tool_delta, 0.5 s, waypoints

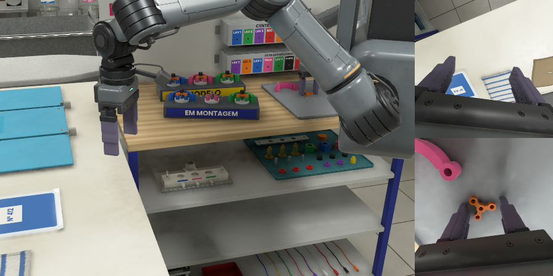R 431 753 2099, 0 100 0, 96 0 29, 52. L -166 464 995, 0 100 0, -23 0 -97, 94. Base. Camera 770, 1 42 91, 100 -2 0

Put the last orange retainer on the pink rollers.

R500500491500500500483 B500500500
